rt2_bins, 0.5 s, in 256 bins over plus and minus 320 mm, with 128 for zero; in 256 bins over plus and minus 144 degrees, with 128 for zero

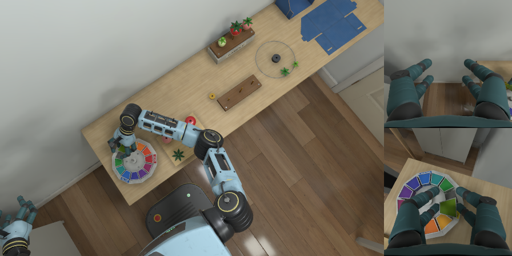R 484 -17 94, -22 58 -79, 94 33 -1, 29, tips 19 -23 131, 19 22 131, -19 23 131, -19 -23 131. L 471 329 323, 82 0 -58, 0 -100 0, 58, tips 19 37 131, 19 -37 131, -19 -37 131, -19 37 131. Base. Camera 219 -184 1213, 15 -12 -98, -58 -81 1

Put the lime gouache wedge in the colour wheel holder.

0 127 135 123 128 128 133 190 128 128 128 128 128 128 128 128 128 128 128 128 128 128 128 128 128 128 122 128 128 128 128 128 128 128 128 128 128 128 128 128 128 128
